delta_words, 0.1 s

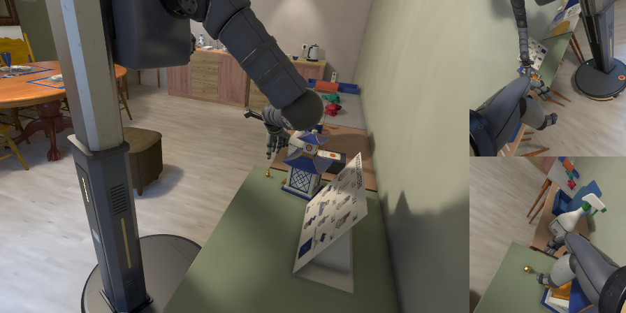R 183 497 995, 0 100 0, 49 0 87, 50, tips 15 14 125, 24 80 125, 6 79 125, -10 40 66, -22 39 60. L -214 205 1270, 3 100 1, -50 1 86, 36, tips 15 -21 124, 24 -72 125, 6 -72 125, -10 -40 66, -22 -39 59. Base. Camera 607, 3 47 88, 100 -6 0

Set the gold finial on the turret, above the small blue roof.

R left 5 down 32 near 2 ccw 1i500500499m500500500r500500500l500500500 L right 0t500500500i500500500m500500500r500500500l500500500 B500500500
